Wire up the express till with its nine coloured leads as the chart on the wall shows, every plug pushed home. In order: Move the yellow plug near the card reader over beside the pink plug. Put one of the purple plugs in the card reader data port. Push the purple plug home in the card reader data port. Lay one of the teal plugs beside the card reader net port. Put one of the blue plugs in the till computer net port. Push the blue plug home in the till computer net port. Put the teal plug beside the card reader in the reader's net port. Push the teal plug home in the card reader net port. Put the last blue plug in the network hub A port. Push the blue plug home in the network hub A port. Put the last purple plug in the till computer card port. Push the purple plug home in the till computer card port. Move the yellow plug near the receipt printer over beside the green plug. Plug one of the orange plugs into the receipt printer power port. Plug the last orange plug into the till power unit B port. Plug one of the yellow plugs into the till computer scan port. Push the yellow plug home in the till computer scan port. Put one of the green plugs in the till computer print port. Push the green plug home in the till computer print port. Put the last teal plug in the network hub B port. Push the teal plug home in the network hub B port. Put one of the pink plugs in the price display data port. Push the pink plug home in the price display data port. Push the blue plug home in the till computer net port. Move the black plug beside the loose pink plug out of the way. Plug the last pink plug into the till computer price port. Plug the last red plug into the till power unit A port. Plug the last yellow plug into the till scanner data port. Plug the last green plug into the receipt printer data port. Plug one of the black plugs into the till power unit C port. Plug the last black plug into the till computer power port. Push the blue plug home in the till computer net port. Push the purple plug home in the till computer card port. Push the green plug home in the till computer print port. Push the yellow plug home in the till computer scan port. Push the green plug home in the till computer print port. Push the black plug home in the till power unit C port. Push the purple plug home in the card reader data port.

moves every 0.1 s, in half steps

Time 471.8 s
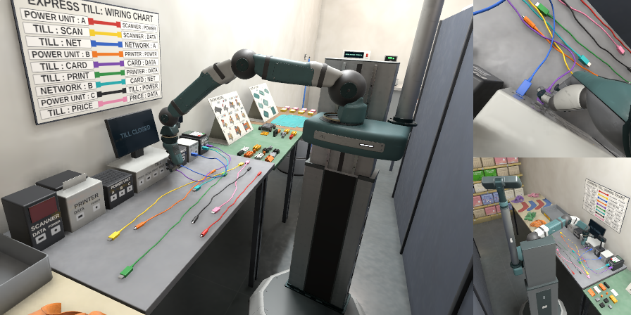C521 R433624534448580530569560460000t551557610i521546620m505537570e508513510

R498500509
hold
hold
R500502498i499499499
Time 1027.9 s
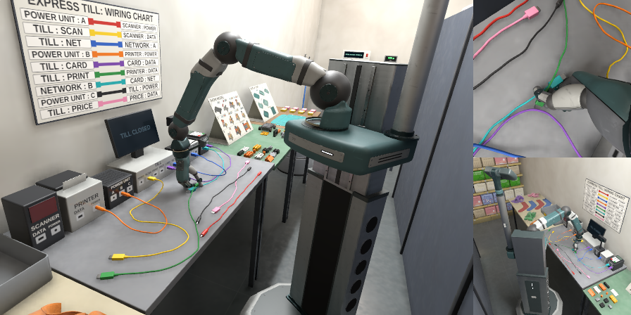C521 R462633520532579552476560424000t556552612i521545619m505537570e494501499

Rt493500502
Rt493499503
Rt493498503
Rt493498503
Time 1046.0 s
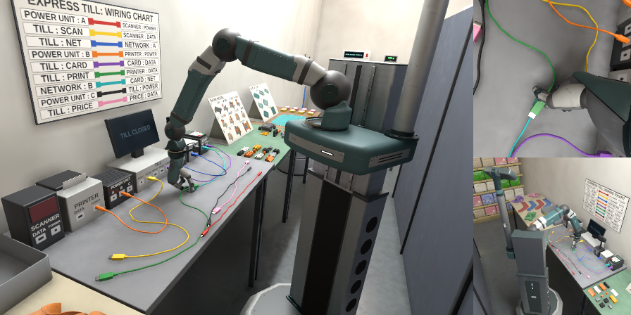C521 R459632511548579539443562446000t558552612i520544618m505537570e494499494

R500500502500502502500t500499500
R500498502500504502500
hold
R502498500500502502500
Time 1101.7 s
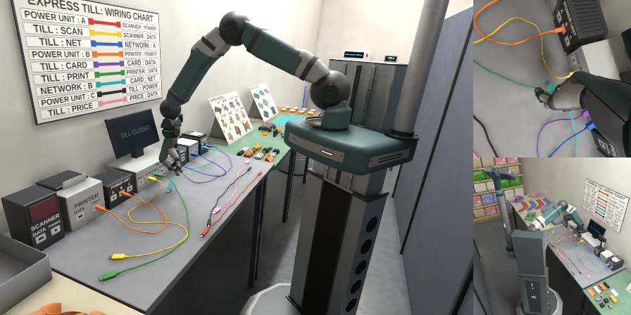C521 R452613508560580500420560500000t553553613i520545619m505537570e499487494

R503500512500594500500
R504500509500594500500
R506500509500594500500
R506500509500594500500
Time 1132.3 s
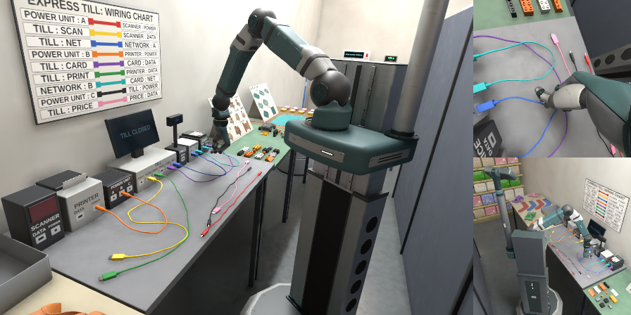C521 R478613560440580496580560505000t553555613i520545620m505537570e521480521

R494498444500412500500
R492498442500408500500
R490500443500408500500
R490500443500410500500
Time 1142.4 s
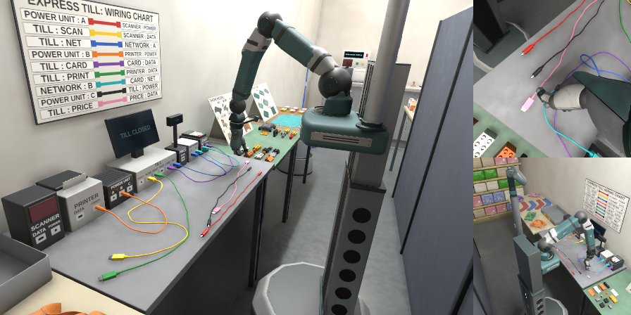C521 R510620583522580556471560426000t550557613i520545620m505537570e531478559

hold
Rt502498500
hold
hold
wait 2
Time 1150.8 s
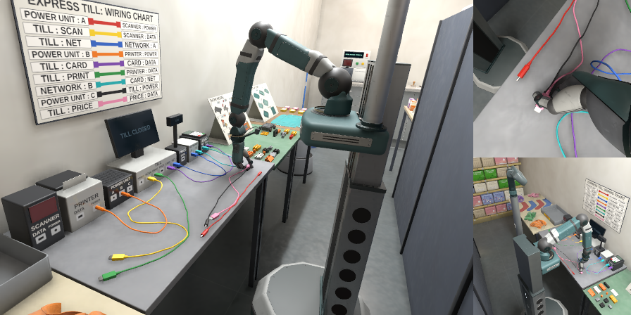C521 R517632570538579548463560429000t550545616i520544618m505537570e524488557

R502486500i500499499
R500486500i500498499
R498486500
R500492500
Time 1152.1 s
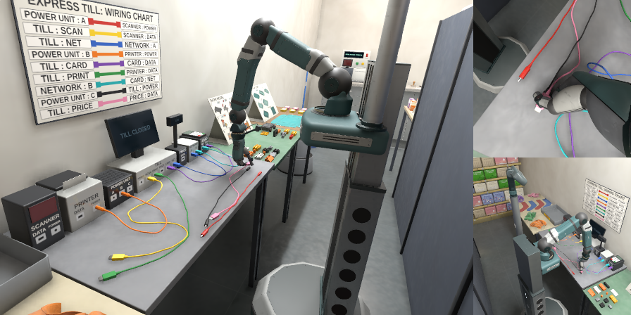C521 R517629570538579548463560429000t550545616i520543618m505537570e525485556

hold
hold
hold
R490480494501492504500
R480460486504482509500
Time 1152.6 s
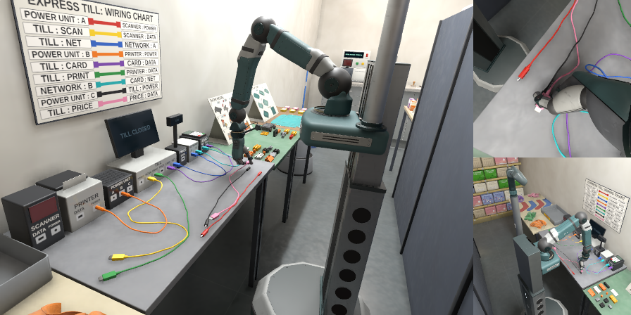C521 R516627570536579549464560429000t550545616i520543618m505537570e525483555

R468450479505470511500
R459452477504460509500
R453462479501454506500
R450472482500452502500
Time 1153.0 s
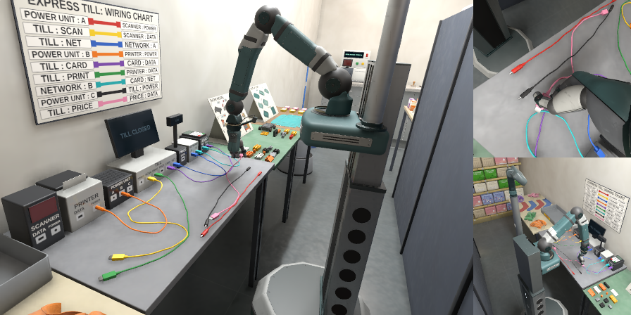C521 R506617566513580559483560422000t550545616i520543618m505537570e528475547

R449480484500450500500
R448484482500450500500
R448490482500450500500
R448494482500450500500
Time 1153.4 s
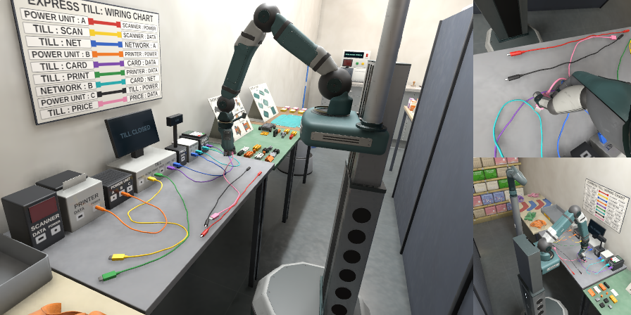C521 R493614562491580559513560421000t550545616i520543618m505537570e526474542

R448498482500450500500
R448500482500450500500
R444502483500450502500
R443504485500452502500
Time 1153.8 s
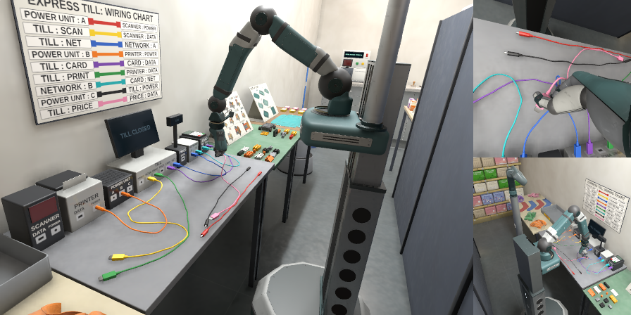C521 R481614558469580552541560431000t550545616i520543618m505537570e523476538

R437508489500452500500
R432510492500452500500
R429514497500456502500
R431516503500462502500
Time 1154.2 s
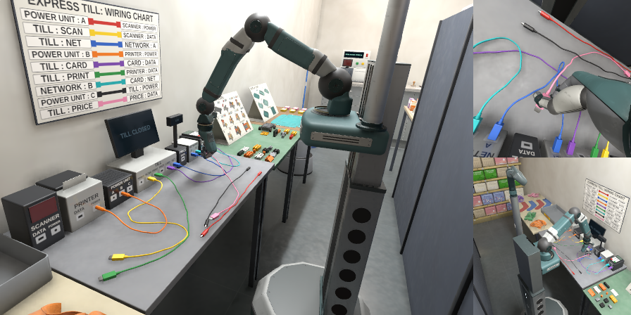C521 R467616556455580540560560447000t550545616i520543618m505537570e518483537

R434516508501472504500
R439516511501482506500
R448522513501490506500
R458528515501494506500
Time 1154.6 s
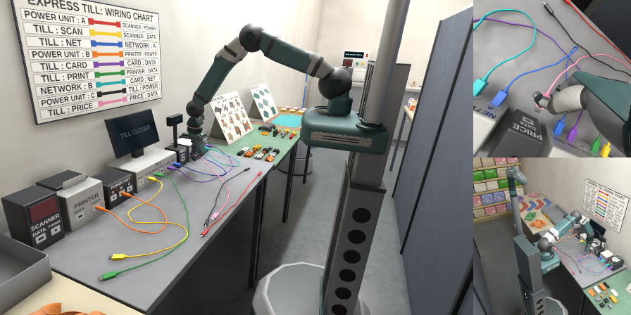C521 R453621558447578533566562458000t550545616i520543618m505537570e514492538

R470532512
R482530509
R491518504
hold
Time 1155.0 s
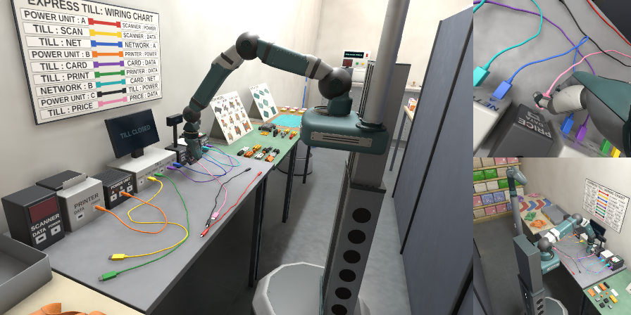C521 R449626560446577533565563458000t550545616i520543618m505537570e511499539

hold
hold
R494500501
R489498505
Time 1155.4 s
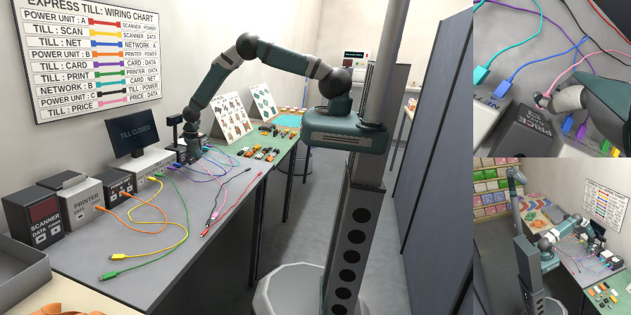C521 R448626560446577533565563458000t550545616i520543618m505537570e511499539

R489498505
R493500504
hold
R498500500
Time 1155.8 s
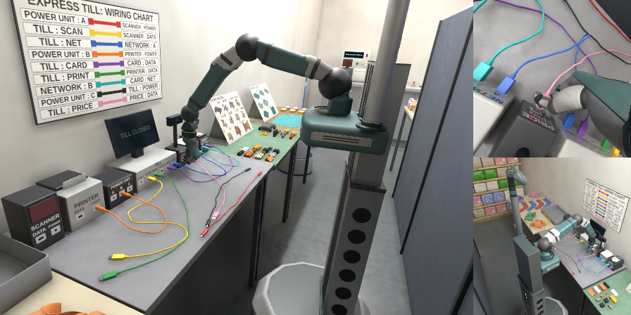C521 R447625561446577533565563458000t550545616i520544618m505537570e511500539

hold
hold
R498500500
hold
R499500502
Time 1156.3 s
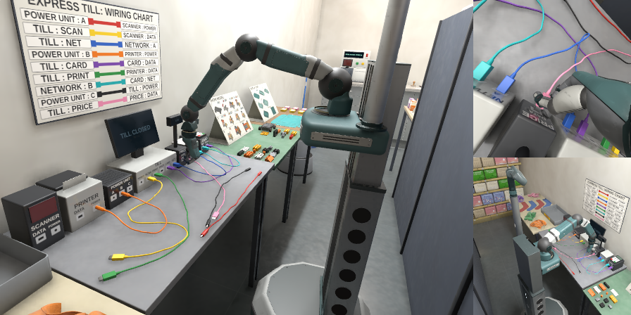C521 R447625561446577533565563458000t550546615i520544618m505537570e511500539

hold
hold
R496500501
hold
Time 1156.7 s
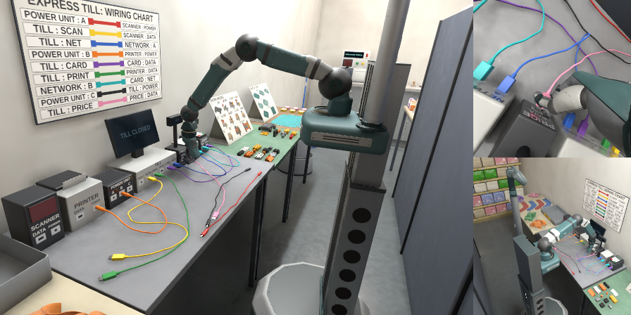C521 R446625561446577533565563458000t549546615i520544618m505537570e511500539

hold
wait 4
Rt491501502
hold
hold
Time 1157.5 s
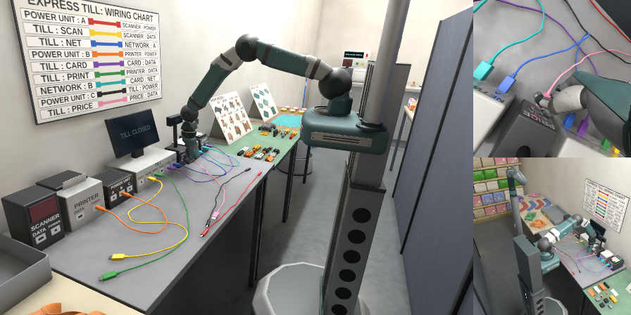C521 R446625561446577533565563458000t548546616i520545619m505537570e511500539

hold
hold
Ri500496498
hold
hold
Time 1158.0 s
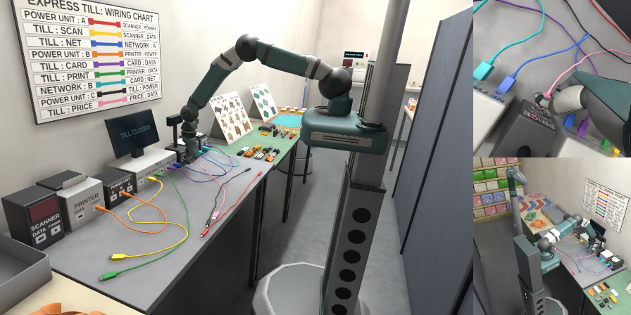C521 R446625561446577533565563458000t548546616i519545619m505537570e511500539

hold
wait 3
Ri501497499
Ri501496498
Ri501494497
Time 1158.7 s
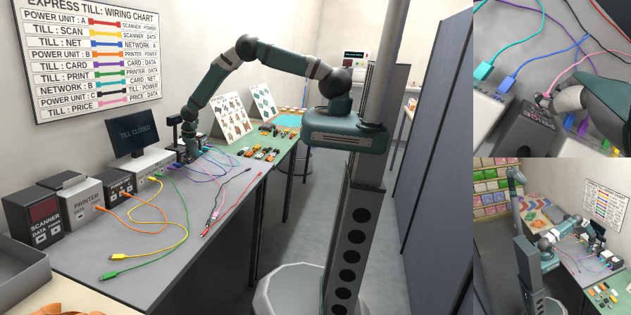C521 R446625561446577533565563458000t549545616i521545619m505537570e511500539

Ri499492495
Ri498491493
Ri496489491
R495500503
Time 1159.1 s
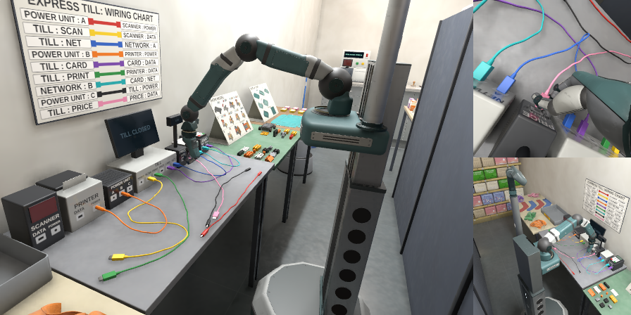C521 R447625561446577533565563458000t550542616i520538613m505537570e511500539

Ri500505505
Ri500512509
Ri499516510
Ri496518508
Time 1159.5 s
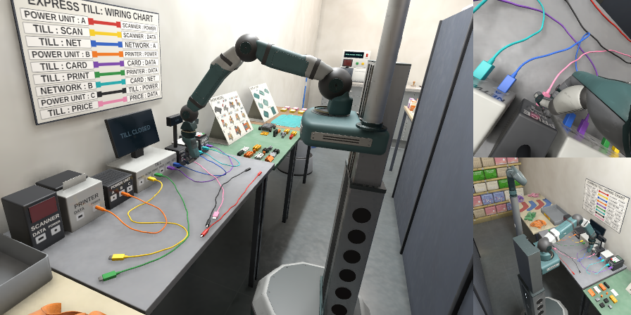C521 R446625561446577533565563458000t547547616i519549622m505537570e511500539

Ri498512504
Ri501500499
hold
hold
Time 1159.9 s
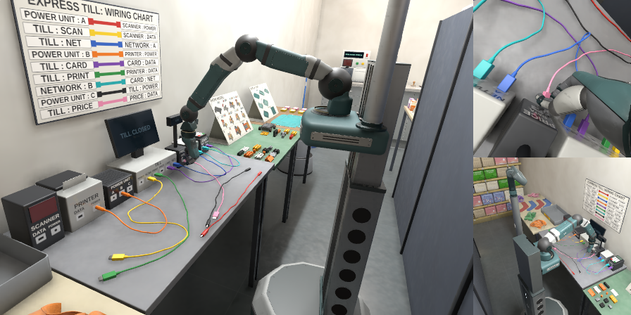C521 R446626561446577533565563458000t544546617i519557623m505537570e511501539

hold
hold
R504498499i501497499
R508498498
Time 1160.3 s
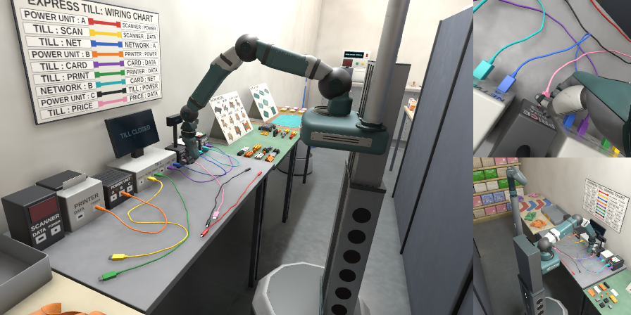C521 R446625561446577533565563458000t544546617i519556623m505537570e511500539

R509498496
R507498496
R504498499
hold
hold
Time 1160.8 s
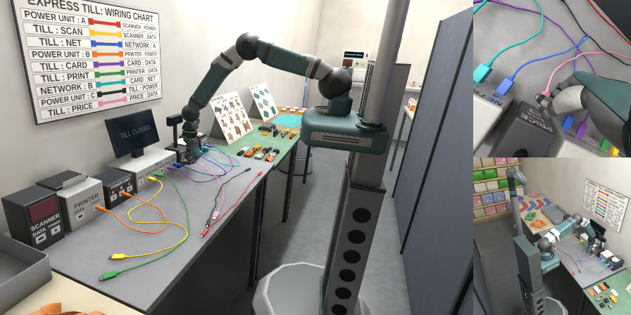C521 R448625561446577533565563458000t545545617i520556623m505537570e511499539

hold
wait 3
Ri500483493
Ri500482492
Ri500484494
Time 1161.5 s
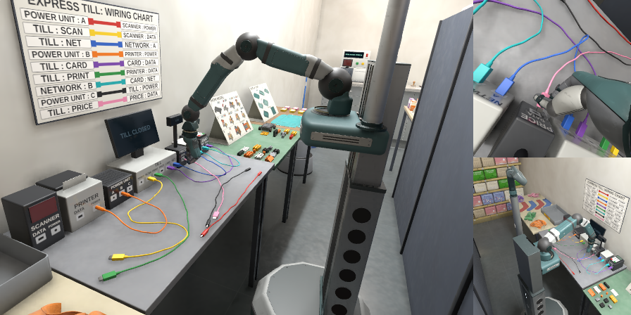C521 R448625561446577533565563458000t547543617i520547620m505537570e511499539

Rt493504500i500494498
Ri500498500
Ri501500500
hold
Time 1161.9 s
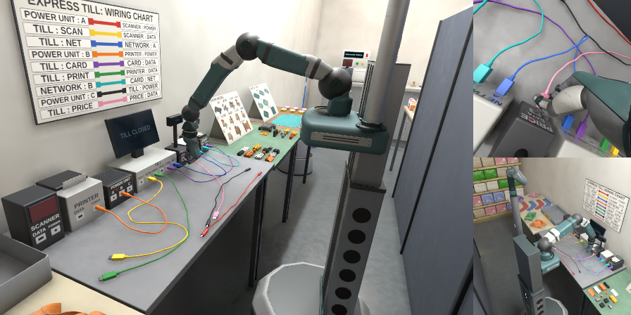C521 R448625561446577533565563458000t547542618i521548622m505537570e511499539

hold
hold
hold
R504500499
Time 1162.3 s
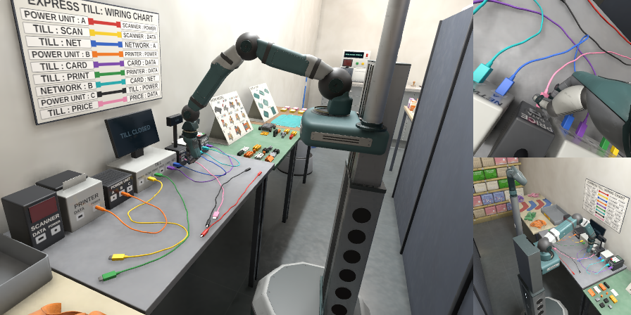C521 R448625561446577533565563458000t547542618i522549622m505537570e511499539

R506502499
hold
hold
hold
Ri498491493
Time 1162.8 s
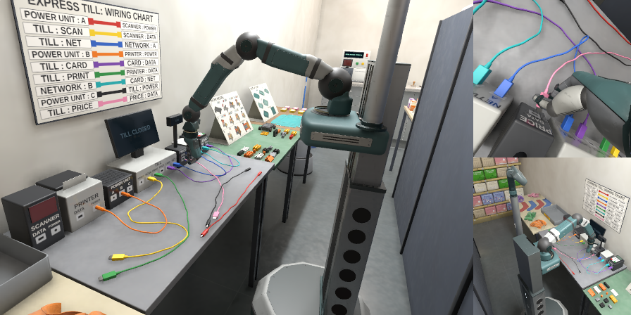C521 R448625560446577533565563458000t547542618i522549622m505537570e511499539

Ri498490493
Ri499488492
Ri501487490
Ri500486489
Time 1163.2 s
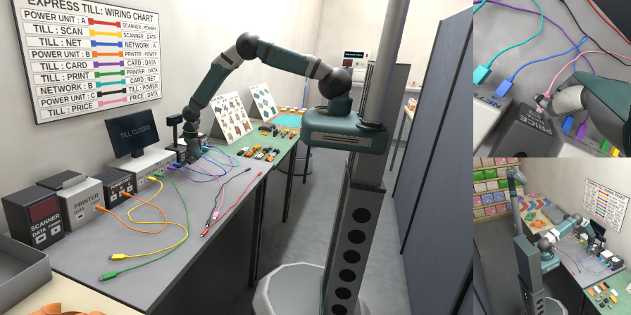C521 R448625560446577533565563458000t547543617i519543617m505537570e511499539

Ri500488490
hold
Ri501511509
Ri501512510
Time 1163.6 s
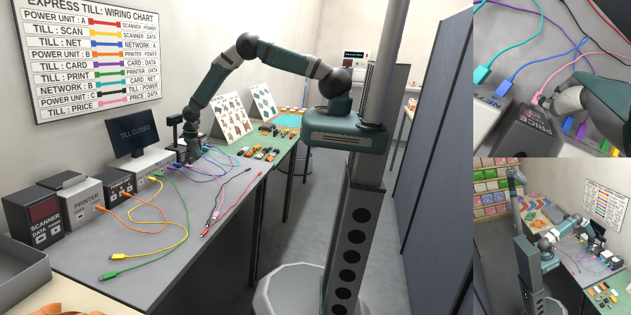C521 R448625560446577533565563458000t540547617i519531608m505537570e511499539

hold
hold
R509492494500496498500
R517484487499494496500
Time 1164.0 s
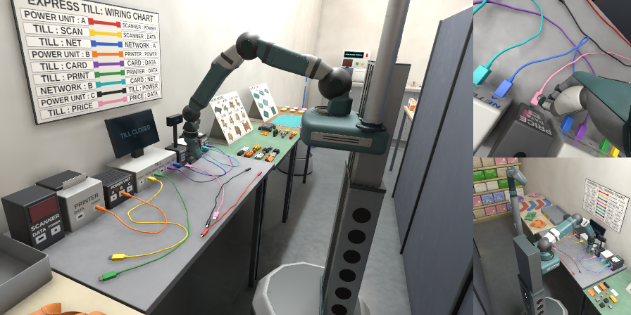C521 R449625560446578532566563459000t539547617i520543618m505537570e512498539

R521480484499492496500
R523482484499492496500
R521482484499492496500
R519484487499492496500
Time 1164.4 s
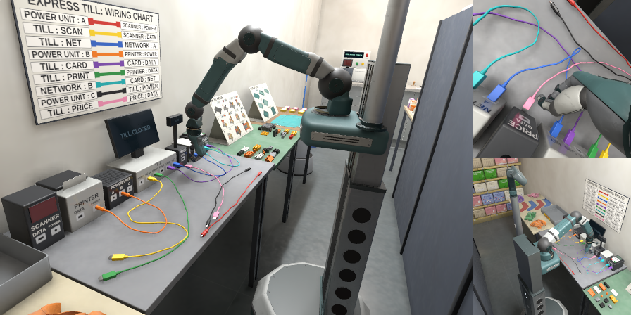C521 R454621556446579529570561463000t539547617i520543618m505537570e513492537

R512490491
hold
hold
hold
Rt503505499i500502502
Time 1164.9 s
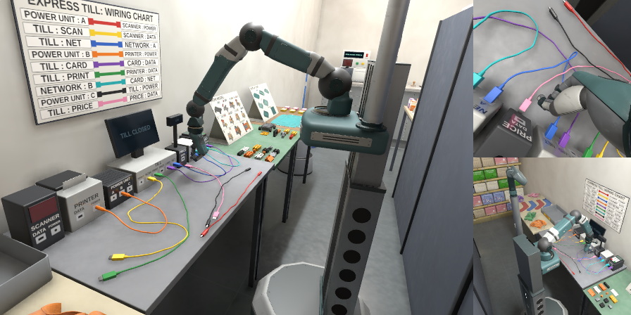C521 R455619555446580527571560464000t539547617i520543618m505537570e514491536

Rt509505498
hold
Rt508503497
Rt507502497
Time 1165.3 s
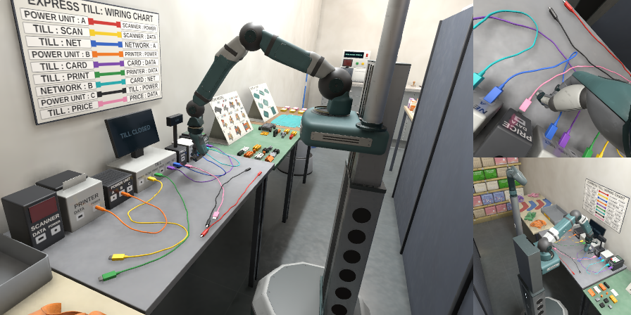C521 R455619555446580527571560464000t548552615i520545620m505537570e514491536

hold
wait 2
Rt501500500
hold
hold
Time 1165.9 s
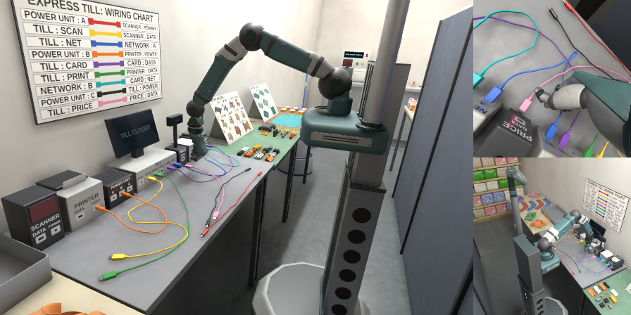C521 R455619555446580527571560464000t554553613i520545620m505537570e514491536

R488516511
R475530523500502500500
R468540529
R470540528500502500500
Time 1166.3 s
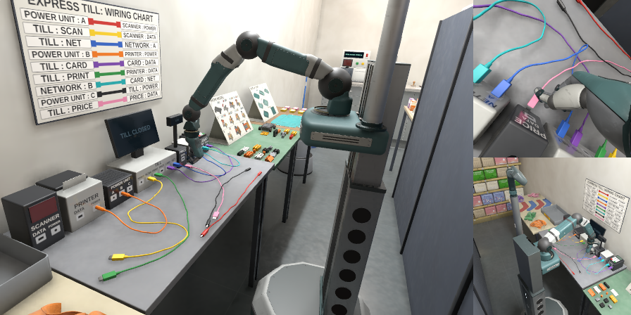C521 R450626560447580528571560463000t554553613i520545620m505537570e512498539

R480536519
R488532509
R497526505
R501518504
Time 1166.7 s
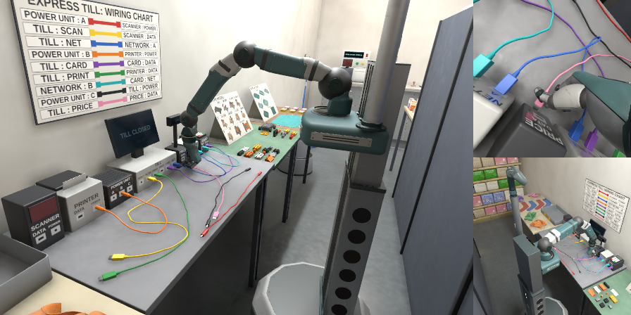C521 R448632562447580528571560463000t554553613i520545620m505537570e509506540

hold
R500502502
Rt499499499
Rt500496499
Rt500495501
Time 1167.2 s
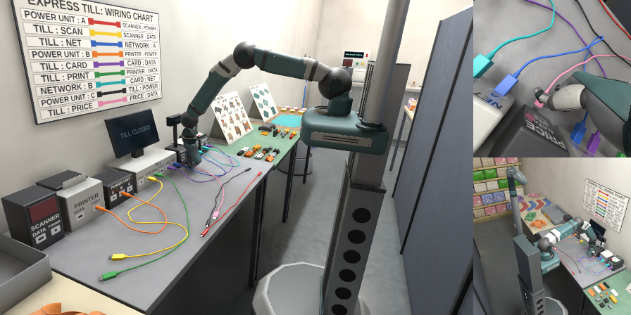C521 R448633562447580528571560463000t554551612i520545620m505537570e509507541

hold
R500502500t499503499
hold
hold
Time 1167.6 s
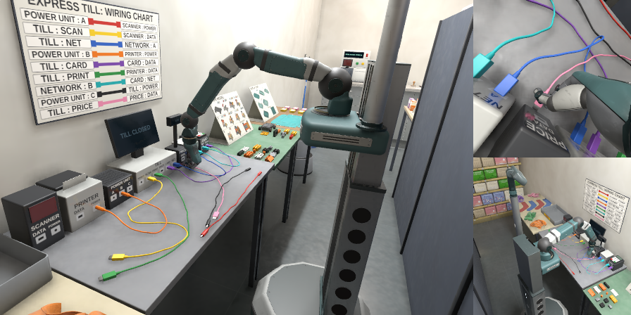C521 R448633562447580528571560463000t554551613i520545619m505537570e509507541

Rt499504498
Rt499505498i500501500
Rt492505501i501502501
hold
Rt492503501
Rt494501501
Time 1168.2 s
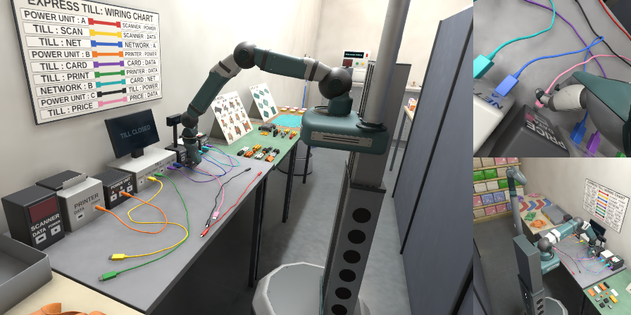C521 R448633562447580528571560463000t551553613i521546620m505537570e509507541

Rt495498502i499500500
Rt496497502i499499499
Rt497496502
Rt497496502i500499499
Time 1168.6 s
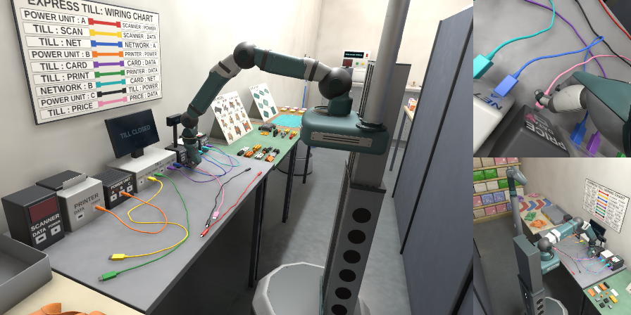C521 R448633562447580528571560463000t550550613i520545619m505537570e509507541

Rt497498502i500499500
Rt496500501
hold
hold
R502496500
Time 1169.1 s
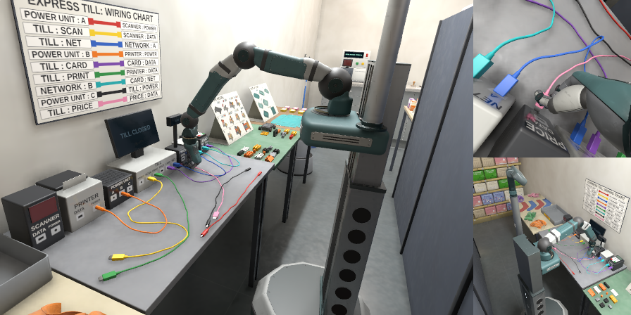C521 R448633562447580528571560463000t550549614i520544619m505537570e509507541

R505492497
R507484496
R508476498
R506472499500502500500
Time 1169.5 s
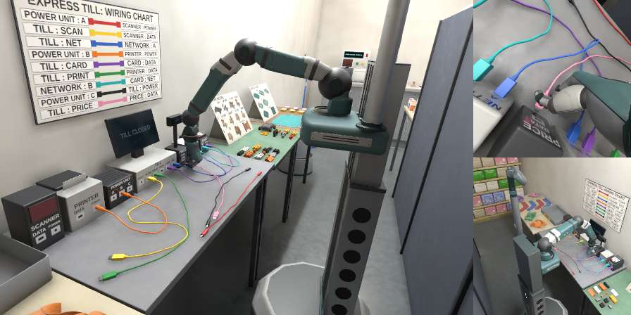C521 R449631562447580528571560463000t550549614i520544619m505537570e510503540

R506470499
R507470496500504500500
R509470496500508500500
R510470498500508500500
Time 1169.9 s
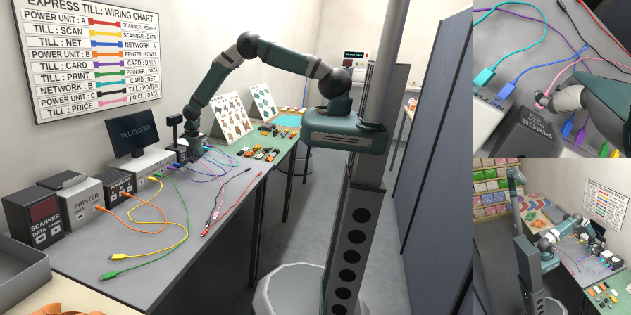C521 R451625561447580529570560461000t550549614i520544619m505537570e512497540

R512470497500508500500
R516470496500510498500
R521472495500514498500
R531478492500516500500
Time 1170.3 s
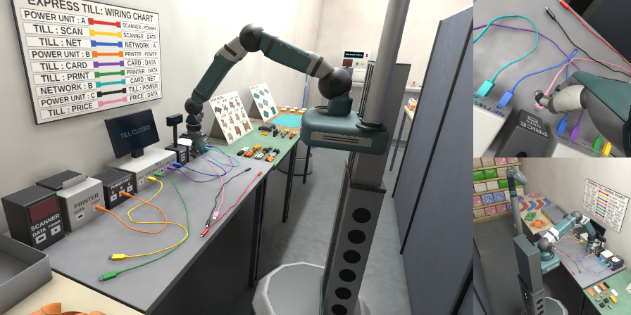C521 R454617560451580534566560455000t550549614i520544619m505537570e515491539

R541484492500516500500
R547490490500516500500
R548496492500518500500
R548496492500520500500
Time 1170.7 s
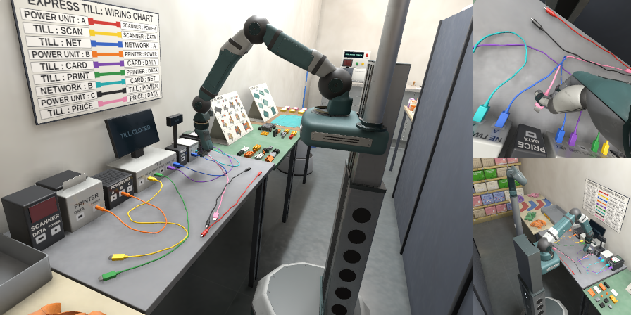C521 R463615559454580539561560448000t550549614i520544619m505537570e518484538

R548496494500520498500
R547498497500524498500
R543500500500530500500
R538500505500532500500
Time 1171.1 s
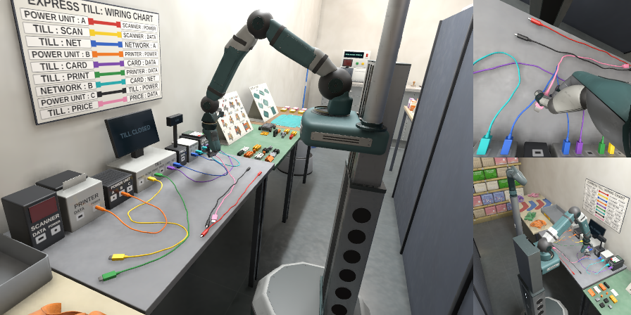C521 R474615558463580548549560437000t550549614i520544619m505537570e521480538

R535500508500532500500
R533500508500532500500
R533502508500532498500
R533500508500532498500
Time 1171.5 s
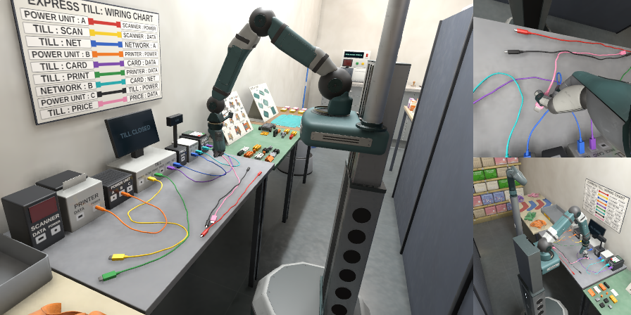C521 R481615560474580554535560428000t550549614i520544619m505537570e522478539

R533500508500532500500
R533500508500532500500
R533502508500532500500
R531504509500532500500
